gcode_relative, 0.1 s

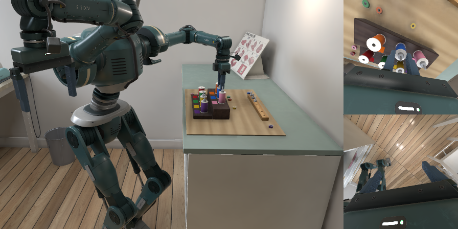R 340 -486 338, 0 0 -100, 0 -100 0, 110. L 331 430 128, 0 0 -100, 70 -71 0, 29. Base. Camera 934 -822 568, -54 74 -40, 81 59 0

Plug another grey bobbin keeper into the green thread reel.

T2 G91 G1 X0.1 Y0.2 Z6.7
